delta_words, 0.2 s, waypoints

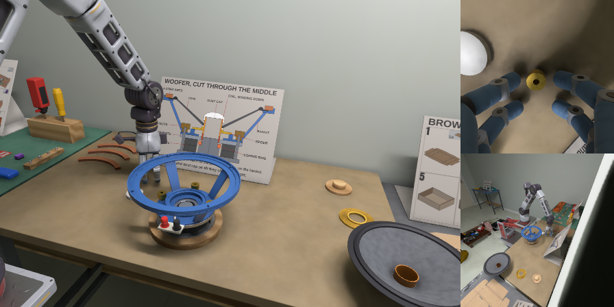R -221 467 767, 0 100 -1, -25 0 97, 35, tips 18 -25 146, 18 25 146, -18 25 147, -18 -25 147. Base. Camera 488, 2 45 89, 100 -5 0

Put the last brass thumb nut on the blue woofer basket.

R right 0 cw 1 close 10t500506500i500495500m500494500r500506500 B500500500
